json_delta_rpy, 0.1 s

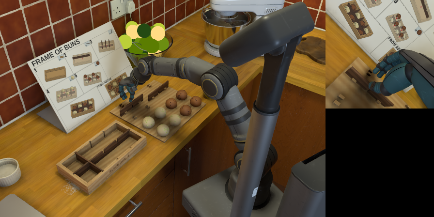R 601 171 74, 0 0 -100, 93 36 0, 18, tips 12 24 104, 20 54 105, 6 55 106. Base. Camera -422 614 927, 67 -39 -63, -51 -86 0

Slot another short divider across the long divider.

{"arm": {"position": {"x": 0.0, "y": 0.3, "z": -5.2}}}
